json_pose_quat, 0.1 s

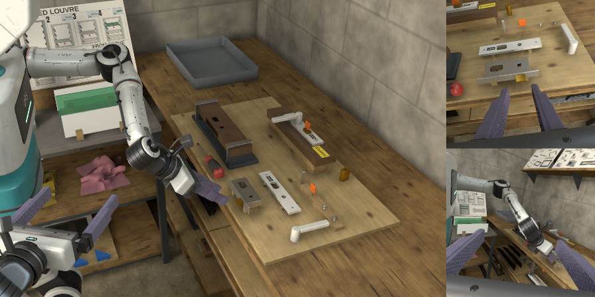R 266 -305 312, 42 90 -7, 91 -42 5, 128. L 580 -72 89, 71 15 -69, 19 -98 -1, 40. Base. Camera 382 -1099 933, 17 81 -56, 98 -20 0
{"right": {"position": [0.266, -0.305, 0.312], "rotation": [0.351, -0.607, -0.408, -0.584], "gripper": 0.128}, "left": {"position": [0.580, -0.072, 0.089], "rotation": [0.042, -0.914, -0.089, -0.394], "gripper": 0.040}, "base": [0.000, 0.000, 0.000]}

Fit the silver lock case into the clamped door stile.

{"right": {"rotation": [0.352, -0.607, -0.408, -0.584]}, "left": {"position": [0.583, -0.073, 0.084], "rotation": [0.039, -0.913, -0.086, -0.397]}}
